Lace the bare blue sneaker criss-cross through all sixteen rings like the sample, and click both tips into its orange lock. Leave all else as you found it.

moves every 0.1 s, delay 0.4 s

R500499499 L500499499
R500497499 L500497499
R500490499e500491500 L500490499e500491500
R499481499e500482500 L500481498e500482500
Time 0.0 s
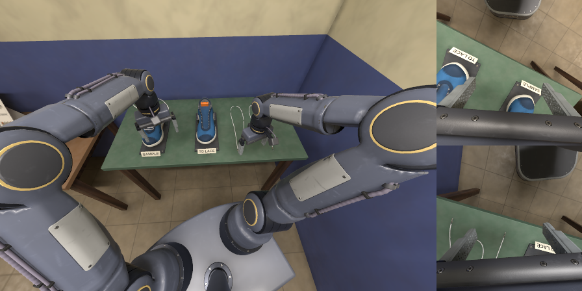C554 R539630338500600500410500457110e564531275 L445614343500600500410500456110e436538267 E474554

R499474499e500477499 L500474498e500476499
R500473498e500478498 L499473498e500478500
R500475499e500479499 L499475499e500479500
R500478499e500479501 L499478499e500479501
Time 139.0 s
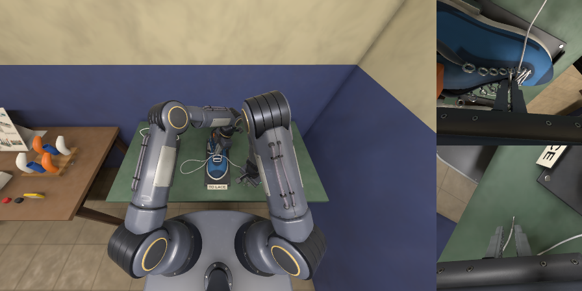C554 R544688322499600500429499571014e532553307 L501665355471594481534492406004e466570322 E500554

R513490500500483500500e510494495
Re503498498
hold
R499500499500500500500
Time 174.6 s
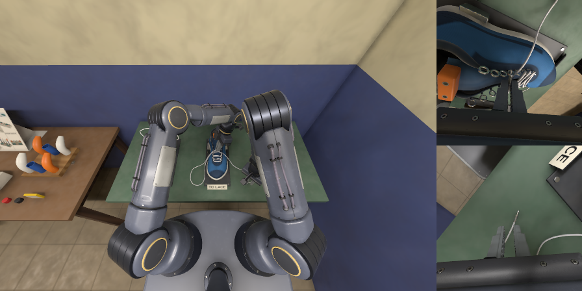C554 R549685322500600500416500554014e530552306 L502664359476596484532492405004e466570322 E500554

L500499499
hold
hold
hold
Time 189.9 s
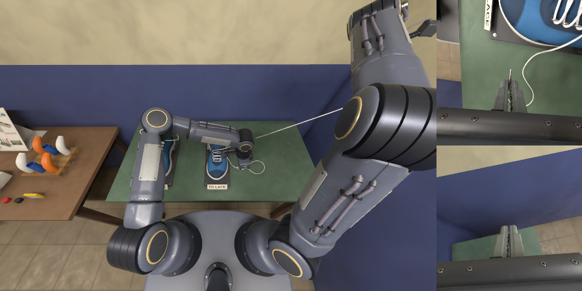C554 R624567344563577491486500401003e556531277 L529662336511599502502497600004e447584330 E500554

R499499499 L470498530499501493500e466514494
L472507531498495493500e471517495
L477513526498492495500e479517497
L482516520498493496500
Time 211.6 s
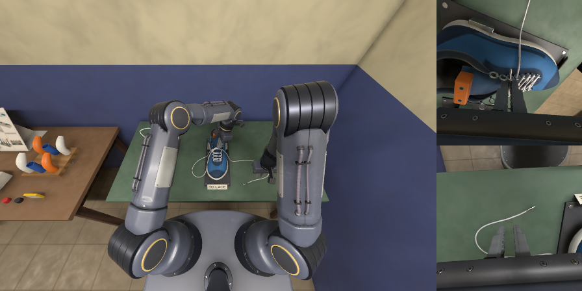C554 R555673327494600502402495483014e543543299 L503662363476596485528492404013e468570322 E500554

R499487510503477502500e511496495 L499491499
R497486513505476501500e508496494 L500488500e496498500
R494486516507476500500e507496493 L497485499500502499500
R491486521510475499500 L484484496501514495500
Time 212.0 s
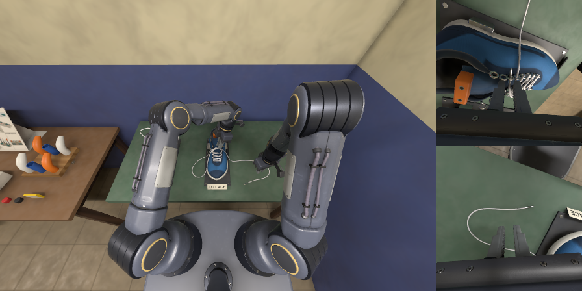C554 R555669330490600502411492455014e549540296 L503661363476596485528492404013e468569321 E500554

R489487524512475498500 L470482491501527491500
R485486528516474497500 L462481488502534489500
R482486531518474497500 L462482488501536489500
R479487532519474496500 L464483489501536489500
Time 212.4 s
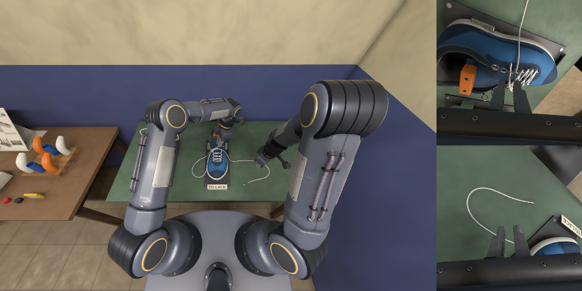C554 R553663339489599509436500423014e552538292 L499655362479597488515491401013e463565320 E500554

R477489530518477496500 L466486490500536490500e451488481
R472491527517480497500 L468488492500536492500e456493482
R469493523514483498500 L471490493500537494500e463497484
R466496516510487499500 L476492495500536496500e471499488
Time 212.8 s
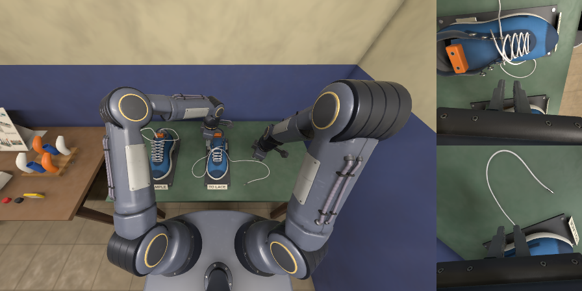C554 R547658350487596526464520409014e557537291 L486649358490599497470494405013e442553311 E500554

R462499512508490499500 L477494496500537497500e475502490
R459502506505495499500 L480497497499537499500e480504494
R458505502502498500500 L482499498500537500500
R460507500 L483500499500538500500
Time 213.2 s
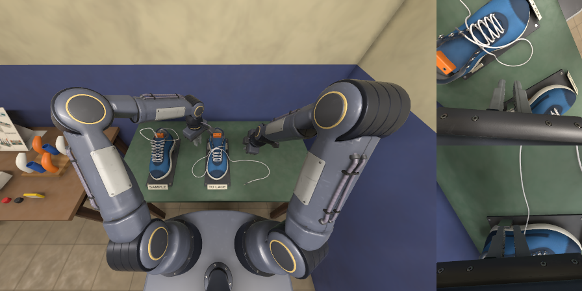C554 R532655361481589542490541409014e557538293 L473644356499600501422500438013e426551304 E500554

R467509499 L484500499500535500500
R480506499 L490499499500523500500
R493501499501500500500
L501499499500501501500
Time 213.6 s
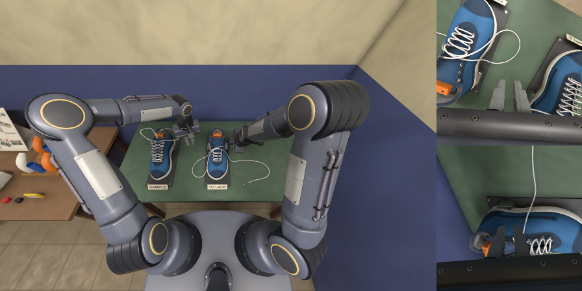C554 R515658362480588544494543410014e544540296 L465644355501600500401501487013e419552301 E500554

hold
hold
hold
hold
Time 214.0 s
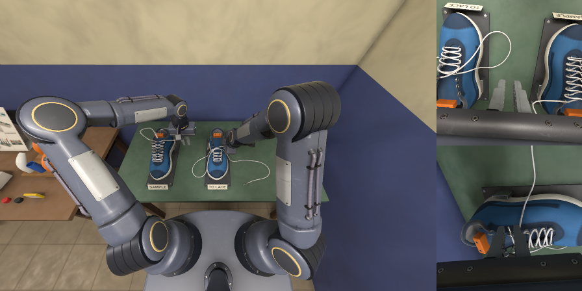C554 R512659362480587544494544410014e539542297 L463644355500600500400500500013e416553301 E500554

R501499499
R502499499
hold
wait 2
R499505503 L503500500505514504500
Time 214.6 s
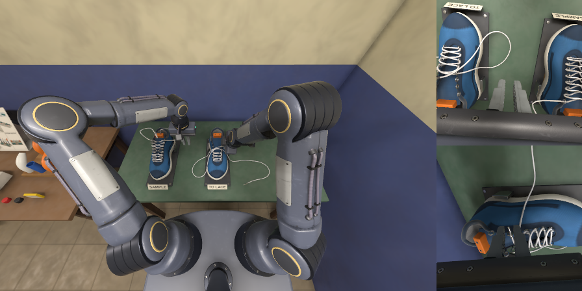C554 R512659362480587544494544410014e539542297 L463644355500600500400500500013e417553301 E500554

R498510506 L506501500509528509500e505498501
R498511506 L508502501512535512500
R499507504 L507502501512535512500
R499504502 L506501500512534512500
R500502500500500500486 L506501500511534512500
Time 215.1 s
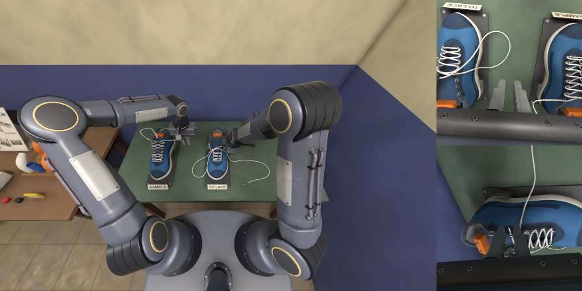C554 R512660363480587544494544410014e539543299 L464644356497600505401496513013e418552301 E500554

L507502501512535512500e502497497
L507502501512535511500e499498497
L507502501512535511500
R500499500 L506501501511535512500
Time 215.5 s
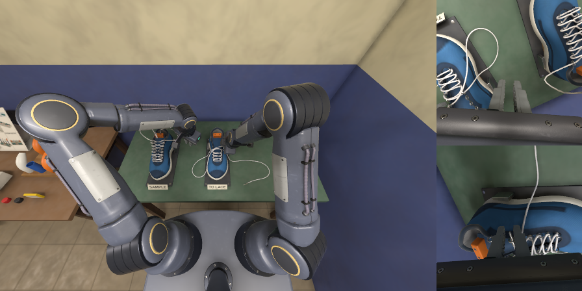C554 R511664365480588544494544410014e538545301 L467645356487595529425471560013e420550299 E500554

L507502501512535512500
L506502501511532511500
L504501500507520507500
hold
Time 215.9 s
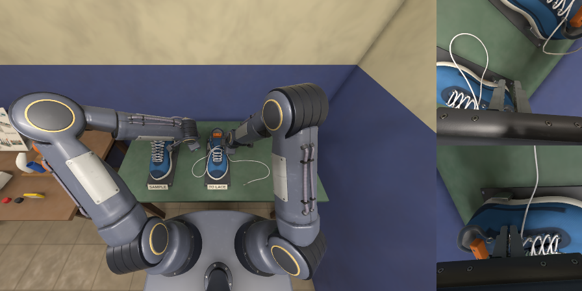C554 R511664365480588544494544410003e538545301 L469646357491587548463453580013e420548297 E500554

L501499499501501500500
hold
hold
R514496499499500500500
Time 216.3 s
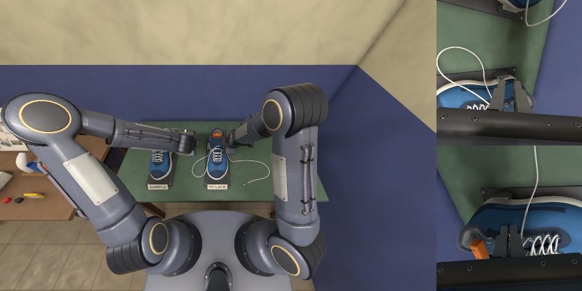C554 R511664365480588544494544410003e538545302 L471647358500580560500440580013e419548296 E500554

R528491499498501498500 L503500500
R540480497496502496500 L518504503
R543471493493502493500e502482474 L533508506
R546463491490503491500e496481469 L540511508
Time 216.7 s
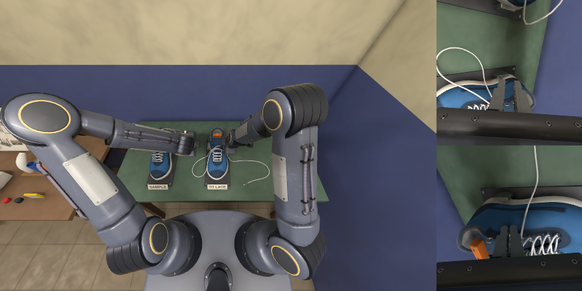C554 R511664365480588544494543410003e540545301 L471647358500580560500440580013e419548296 E500554

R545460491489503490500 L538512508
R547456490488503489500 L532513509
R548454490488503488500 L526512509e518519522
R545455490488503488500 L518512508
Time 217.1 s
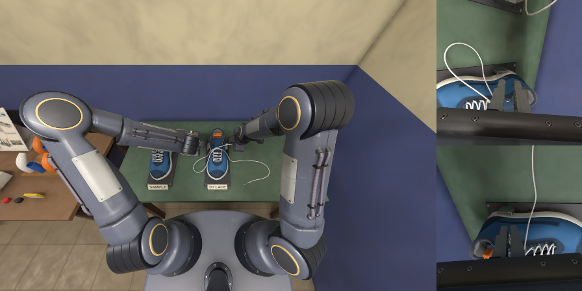C554 R527655364487592537495537407004e543538292 L480650360500580560500440580013e425553305 E500554

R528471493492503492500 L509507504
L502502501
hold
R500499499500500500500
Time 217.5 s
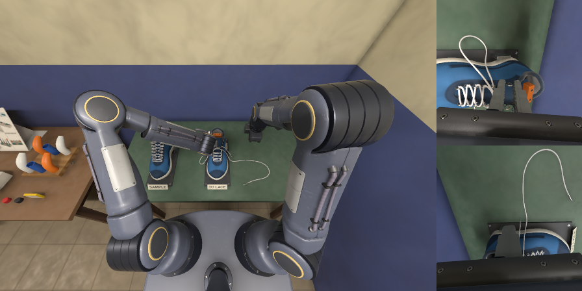C554 R547636360503597522495522403000e544533282 L492655364500580560500440580013e434560315 E500554

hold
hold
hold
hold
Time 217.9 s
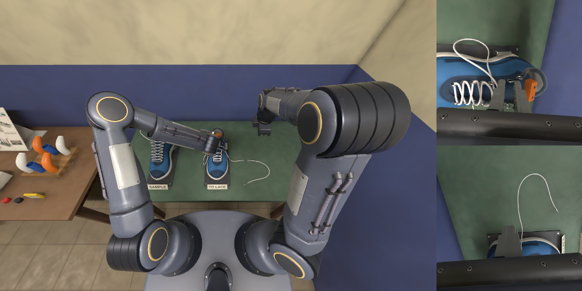C554 R551632359508598517494517402000e545533282 L494656365500580560500440580013e434560315 E500554

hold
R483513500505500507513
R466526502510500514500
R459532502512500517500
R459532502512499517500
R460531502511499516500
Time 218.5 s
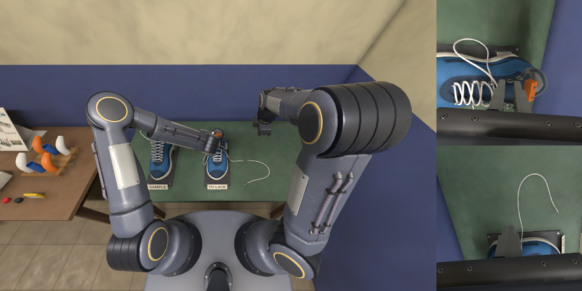C554 R549633359504598520494520402000e545533282 L494656365500580560500440580013e434560315 E500554

R460530502511500515500
R461529502510500514500
R462528501510500514500
R467522501507500510500
